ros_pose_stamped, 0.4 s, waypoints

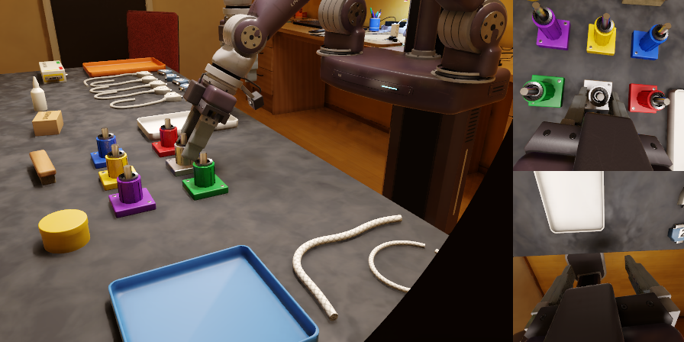R 395 -198 104, 0 0 -100, 0 -100 0, 94. L 659 39 39, 49 -12 -86, -22 -97 1, 42. Camera 980 721 328, -52 -75 -41, -82 57 0
right_pose: {position: {x: 0.3952, y: -0.1979, z: 0.1042}, orientation: {x: -1.000, y: 0.000, z: 0.001, w: 0.000}}
right_gripper: {position: 0.0940}
left_pose: {position: {x: 0.6594, y: 0.0392, z: 0.0392}, orientation: {x: 0.959, y: -0.108, z: 0.261, w: 0.032}}
left_gripper: {position: 0.0419}

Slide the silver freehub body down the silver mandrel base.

right_pose: {position: {x: 0.3955, y: -0.1976, z: 0.1041}, orientation: {x: -1.000, y: 0.000, z: 0.001, w: 0.000}}
left_pose: {position: {x: 0.6597, y: 0.0395, z: 0.0426}, orientation: {x: 0.958, y: -0.112, z: 0.261, w: 0.036}}
left_gripper: {position: 0.0561}
